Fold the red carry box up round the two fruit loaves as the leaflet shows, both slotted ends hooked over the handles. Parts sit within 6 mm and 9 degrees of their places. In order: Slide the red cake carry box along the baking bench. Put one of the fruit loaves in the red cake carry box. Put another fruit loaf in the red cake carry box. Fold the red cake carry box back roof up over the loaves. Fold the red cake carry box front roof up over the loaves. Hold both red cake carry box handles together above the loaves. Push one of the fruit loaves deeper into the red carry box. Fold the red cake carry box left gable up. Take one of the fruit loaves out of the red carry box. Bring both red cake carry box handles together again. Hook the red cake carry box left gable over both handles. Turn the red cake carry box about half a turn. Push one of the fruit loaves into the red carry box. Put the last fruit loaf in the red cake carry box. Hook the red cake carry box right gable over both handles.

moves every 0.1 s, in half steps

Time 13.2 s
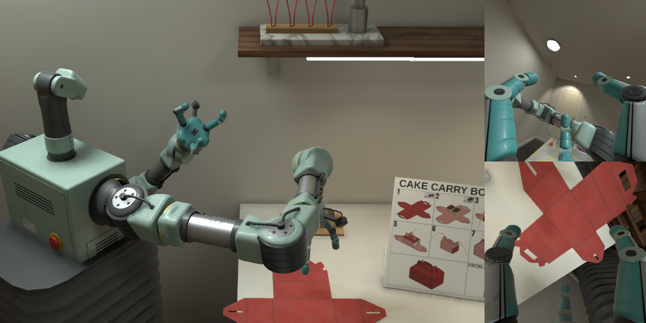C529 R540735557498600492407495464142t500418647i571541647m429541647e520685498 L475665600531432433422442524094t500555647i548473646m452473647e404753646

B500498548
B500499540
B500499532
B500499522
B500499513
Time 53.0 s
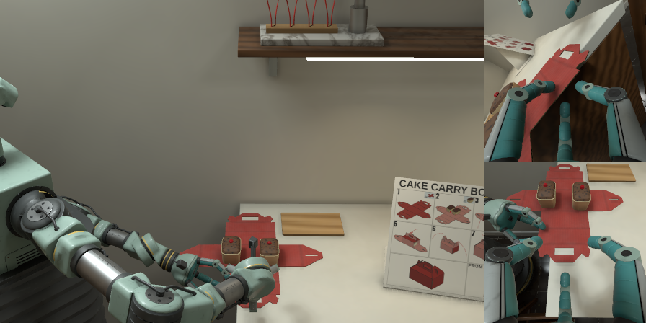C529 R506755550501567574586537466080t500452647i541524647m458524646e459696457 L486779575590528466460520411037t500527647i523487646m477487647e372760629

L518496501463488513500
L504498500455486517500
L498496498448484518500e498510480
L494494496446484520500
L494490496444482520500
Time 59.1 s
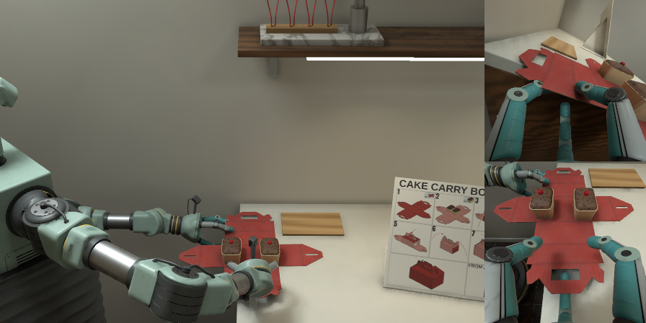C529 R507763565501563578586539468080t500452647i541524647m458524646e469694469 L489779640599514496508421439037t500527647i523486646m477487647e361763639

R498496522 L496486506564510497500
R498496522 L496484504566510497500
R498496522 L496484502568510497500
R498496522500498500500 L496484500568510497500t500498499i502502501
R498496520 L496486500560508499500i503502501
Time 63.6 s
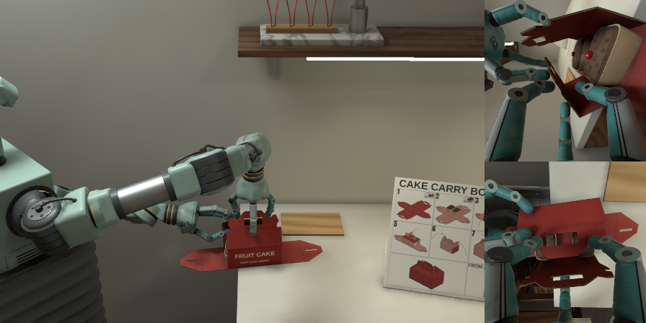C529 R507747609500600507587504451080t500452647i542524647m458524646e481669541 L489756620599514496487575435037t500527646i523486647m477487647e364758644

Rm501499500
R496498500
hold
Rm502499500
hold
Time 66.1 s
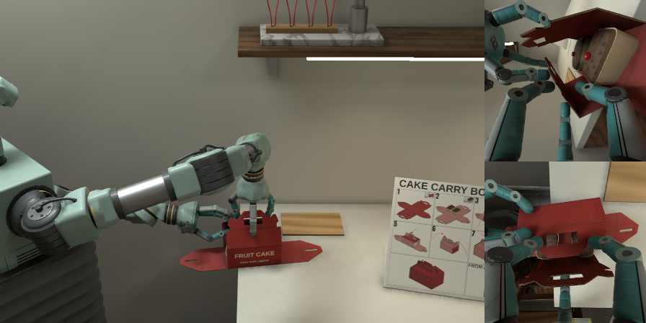C529 R507747609500600507587504451079t500452647i542524646m459523646e481669541 L489756620599514496487575435037t500527646i523486647m477487647e364758644

hold
hold
hold
Ri498499500
hold
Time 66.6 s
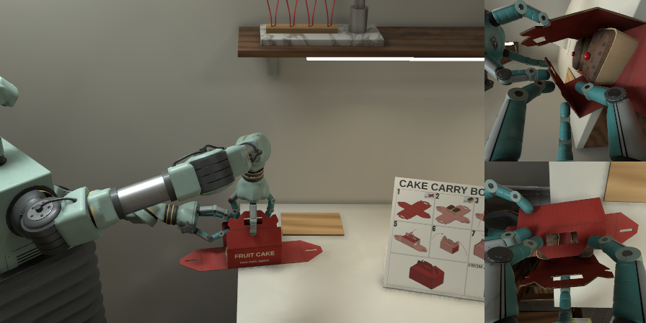C529 R507747609500600507587504451080t500452647i542524646m458524646e481669541 L489756620599514496487575435037t500527646i523486647m477487647e364758644

Rm500499500
hold
hold
hold
hold
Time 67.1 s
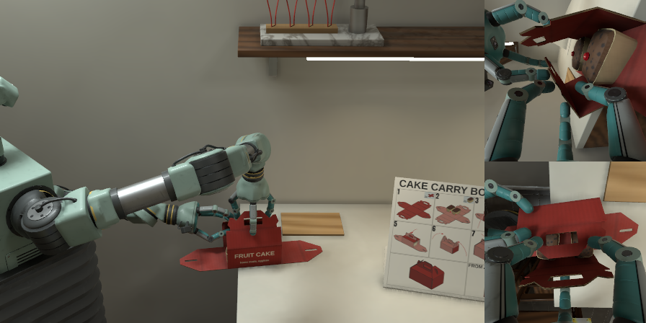C529 R507747609500600507587504451080t500452647i542524646m458524646e481669541 L489756620599514496487575435037t500527646i523486647m477487647e364758644

Rm501500501
hold
hold
hold
Ri499500501
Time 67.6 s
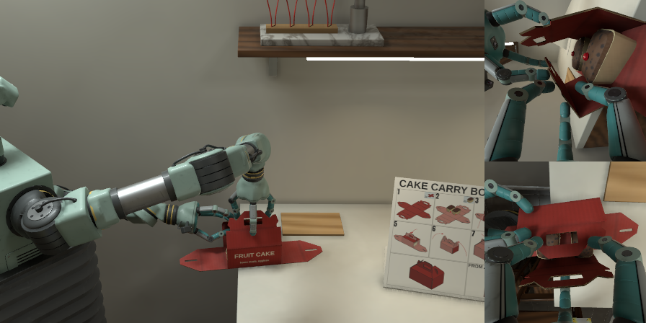C529 R507747609500600507587504451080t500452647i542524646m458524647e481669541 L489756620599514496487575435037t500527646i523486647m477487647e364758644

hold
Rm502499499
hold
Ri499499500
hold
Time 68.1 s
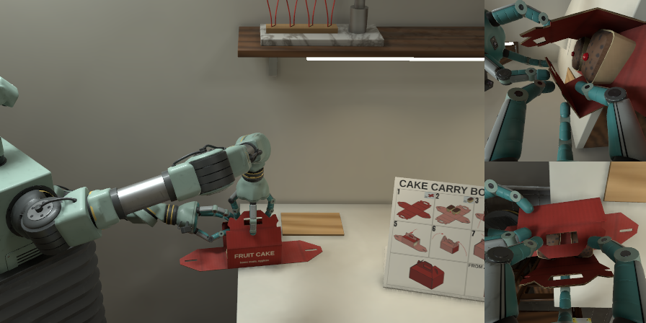C529 R507747609500600507587504451079t500452647i541524647m459524646e481669541 L489756620599514496487575435037t500527646i523486647m477487647e364758644

Ri499499499
hold
hold
hold
Rm500500501
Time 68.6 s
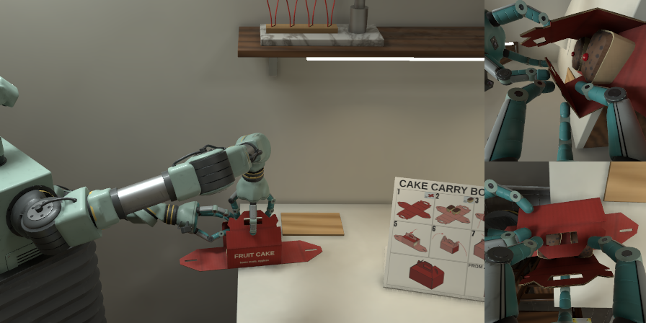C529 R507747609500600507587504451079t500452647i541524646m459524646e481669541 L489756620599514496487575435037t500527646i523486647m477487647e364758644

Rm500500501
hold
hold
Rm501500499
Ri499500500
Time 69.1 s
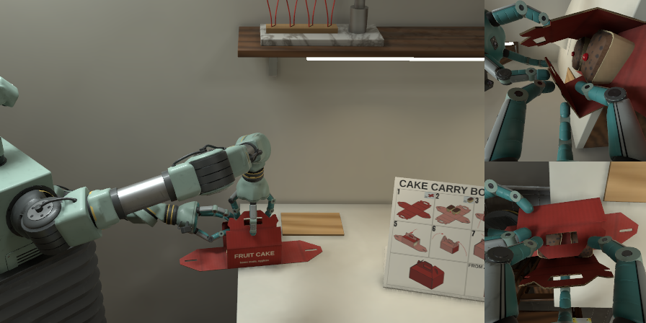C529 R507747609500600507587504451080t500452647i541524646m458524647e481669541 L489756620599514496487575435037t500527646i523486647m477487647e364758644

hold
Ri500499500
hold
hold
hold
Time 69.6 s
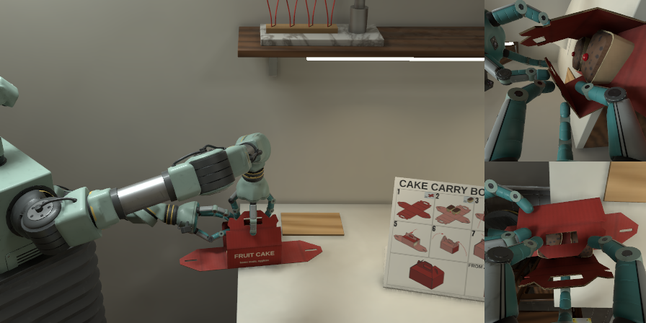C529 R507747609500600507587504451080t500452647i542524646m458524646e481669541 L489756620599514496487575435037t500527646i523486647m477487647e364758644

Ri499500500
Rm501499500
hold
L496496504492500501500
R496498500498498500500 L495494508480498500500
R496498500498494500500 L495494518464496501500
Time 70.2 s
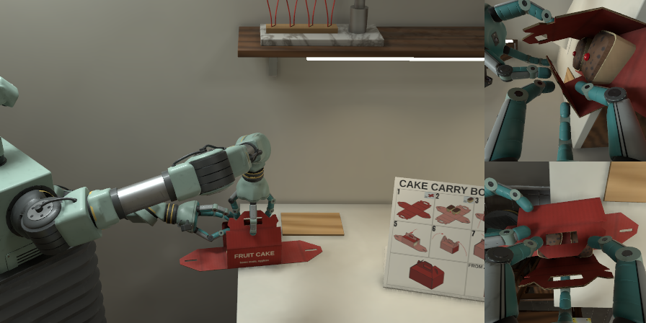C529 R507747609500600507587503451080t500452647i542524646m458524646e481669542 L489756621599514495487571431037t500527646i523486647m477487647e364758644

R494498500498492500500 L496498522448492502500
R494498500498490500500 L498502526432490503500
R494500500496490500500m501499501 L502506524422488502500
R494500502496490500500i499499501 L508510521417488504500
R494500502496490500500 L515512515413488503500
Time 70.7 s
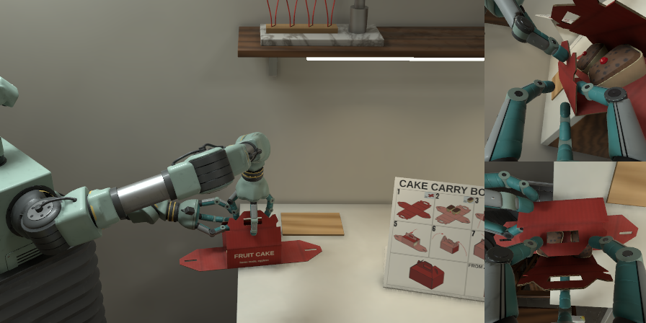C529 R507747609500600505590502457081t500452647i542525647m458524647e480669543 L490757626599514496492528404037t500527646i523486647m477487647e363761639

R494498502496490500500 L521514510402486503500
R496498500498492500500i498498500 L524512506400486502500
R496498500498494500500 L522508502426490502500
Rm501500499 L518500501464494501500
Ri498497499 L510494497500500500500
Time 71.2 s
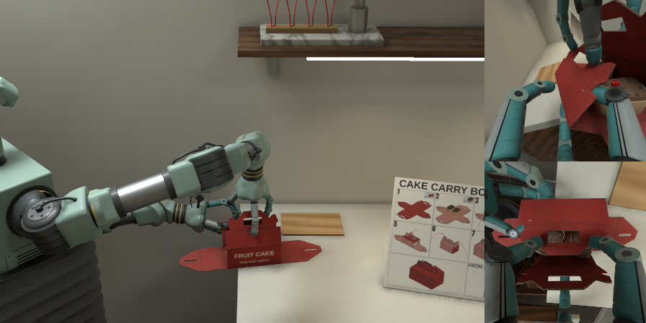C529 R507747609500600503592501461080t500452647i542525647m458523647e480668544 L495760627599514495499478403038t500527646i523486647m477486647e366763631

Rm501500499 L505488492520502500500t500500501
L499486488522502500500m500501500
R494496500m502500500 L499486486e508492503
R496494500502500500500 L499486484504500498500
Rm501500500 L499486482498500500500
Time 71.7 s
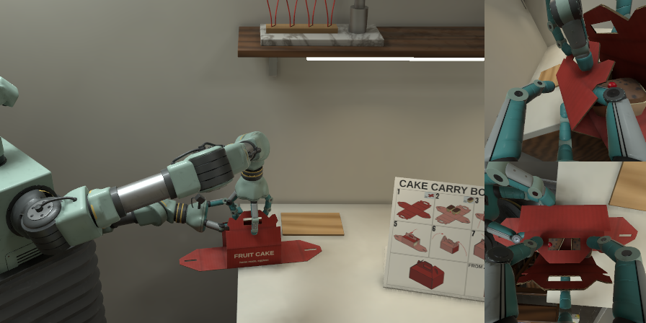C529 R507747609500600504592502461078t500452647i541522646m459524646e480668544 L496758624599514496498487401038t500527647i523486647m476486647e368762631

Ri500500501m501500500 L499486482494500500500
R496494500502500500500 L499486482492500499500
Ri501501501 L499488482490498499500m501501499
R496494502 L499488484488498501500
L499490486486498501500
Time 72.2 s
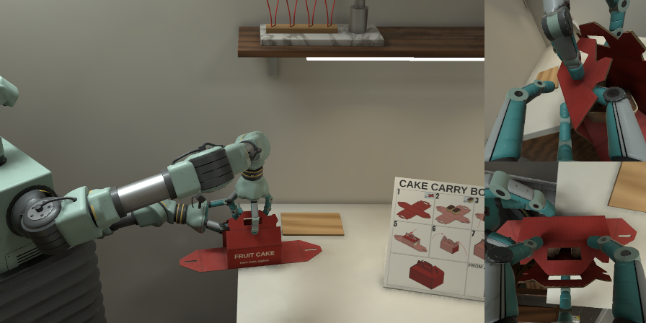C529 R507746609500600505592502461079t500452647i541523647m459525646e480668543 L496756621599514496498481402038t500527647i523486647m476486647e369763627

L499490490486498501500
R496496500i500501499 Lm502502500
R496496500m500499500
Lm502503500
Lm502503499
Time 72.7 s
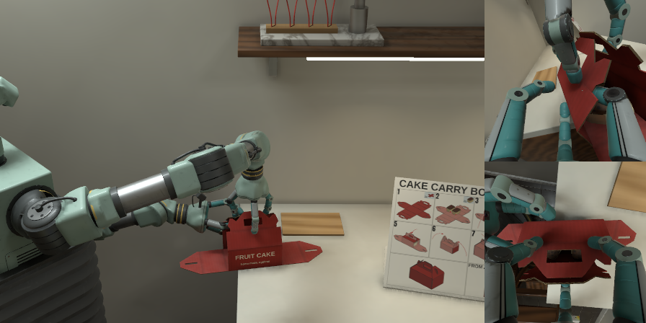C529 R507746609500600505592502461079t500452647i541524646m459524646e480668543 L496755620599514496499476403038t500527647i523486647m477486647e369764625

hold
hold
hold
hold
Rm500499501
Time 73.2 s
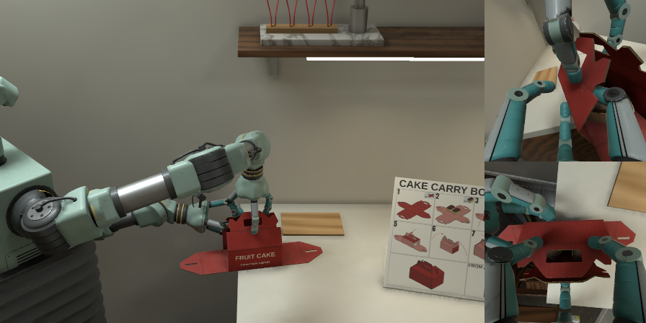C529 R507746609500600505592502461080t500452647i542524646m458524646e480668543 L496755620599514496499476403037t500527647i523486647m477487646e369764625

Lm500502500
R494498498
Rm501499500 Lm500501500
hold
hold
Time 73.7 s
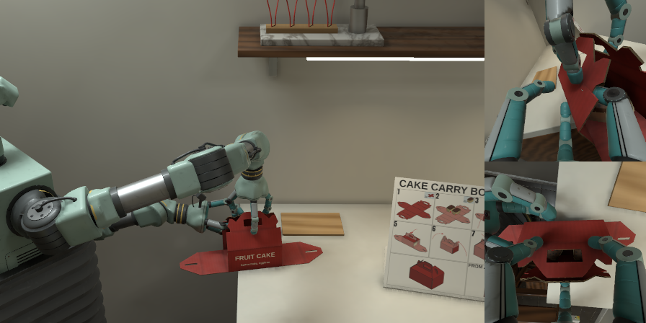C529 R506746609500600505592502461080t500452647i542524646m458524647e480668543 L496755620599514496499476403037t500527647i523486647m477487647e369764625

Ri500500501
Lt500500499
hold
Ri499500500m501499499 Lm500500499
hold
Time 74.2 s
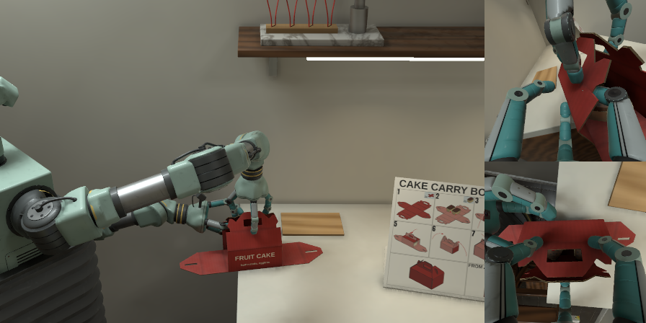C529 R506746609500600505592502461080t500452647i542524647m458524647e480668543 L496755620599514496499476403038t500527646i523486647m477487646e369764625

Lm499500500
Rm501500500
R496496500 Lm500500501
hold
hold
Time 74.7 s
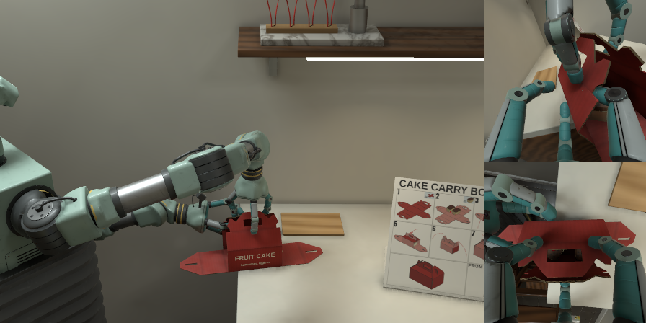C529 R506746609500600505592502461080t500452647i542524647m458524646e480668543 L496755620599514496499476403038t500527646i523486647m476486647e369764625

Lm500501500
hold
hold
hold
Rm502500500
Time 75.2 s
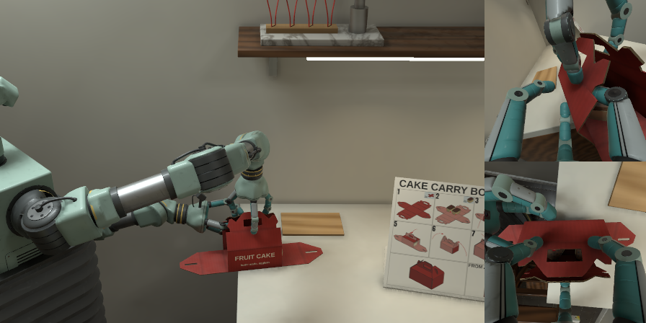C529 R506746609500600505592502461080t500452647i542524647m458524646e480668543 L496755620599514496499476403038t500527646i523486647m476486647e369764625

hold
hold
Rm502499500
Lm501501499
hold
